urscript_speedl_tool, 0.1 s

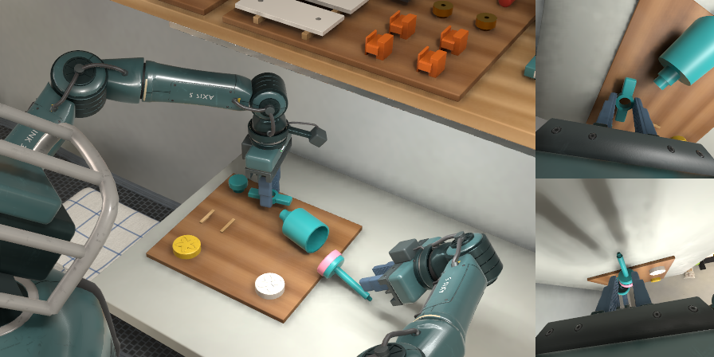R 153 948 916, -55 67 50, -66 1 -75, 24. L -11 966 1145, 0 100 0, -34 0 -94, 29. Base. Camera 1007, -1 63 78, 100 1 0

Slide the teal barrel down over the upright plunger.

speedl(in_tool([0.000, 0.000, 0.000, 0.00, 0.00, 0.00]), a=5) # right
rq_move(198) # right
speedl(in_tool([-0.004, 0.004, 0.051, 0.00, 0.00, 0.00]), a=5) # left
rq_move(255) # left
set_base([0.000, 0.000, 0.00])
